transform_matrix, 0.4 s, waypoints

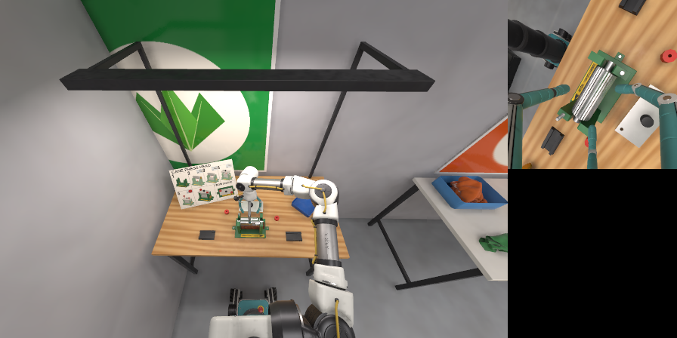R 517 11 166, -28 1 -96, 96 -3 -28, 87, tips 0 -50 200, 43 25 199, -44 25 200. Base. Camera 60 -6 1114, 66 -1 -76, -2 -100 0
matrix: 0.033 0.960 -0.277 0.517 0.999 -0.032 0.008 0.011 -0.002 -0.277 -0.961 0.166; gripper: 0.087; thumb: 0.000 -0.050 0.200; index: 0.043 0.025 0.199; middle: -0.044 0.025 0.200
base: 0.000 0.000 0.000

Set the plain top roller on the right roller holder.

matrix: 0.029 0.961 -0.276 0.517 1.000 -0.029 0.002 0.011 -0.006 -0.276 -0.961 0.092; thumb: 0.000 -0.049 0.200
